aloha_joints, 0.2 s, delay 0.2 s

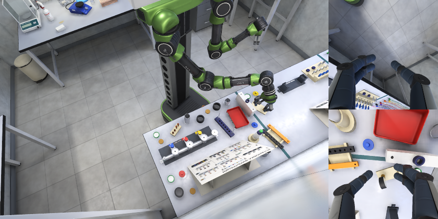R joints -33 33 80 -26 -82 -143, 625 78 128, 0 -2 -100, -99 13 0, 47, tips 0 -32 146, 12 32 147, -12 31 147. L joints 51 -4 135 -40 -99 -126, 252 553 153, 9 18 -98, -51 86 11, 34, tips 0 26 145, 12 -25 146, -12 -25 146. Torso joints 603. Base. Camera 704 -709 1218, -42 25 -87, 66 74 -10
[0.893, -0.067, 2.353, -0.692, -1.733, -2.192, 0.27, 0.000, 0.026, 0.145, 0.012, -0.025, 0.146, -0.012, -0.025, 0.146, -0.583, 0.579, 1.396, -0.454, -1.428, -2.501, 0.37, 0.000, -0.032, 0.146, 0.012, 0.032, 0.147, -0.012, 0.031, 0.147, 0.603, 0.000, 0.000, 0.000]

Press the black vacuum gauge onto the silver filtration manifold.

[0.893, -0.068, 2.355, -0.692, -1.734, -2.192, 0.27, 0.000, 0.026, 0.145, 0.012, -0.026, 0.146, -0.012, -0.025, 0.146, -0.640, 0.707, 1.101, -0.373, -1.206, -2.573, 0.37, 0.000, -0.033, 0.146, 0.012, 0.032, 0.147, -0.012, 0.032, 0.147, 0.603, 0.000, 0.000, 0.000]
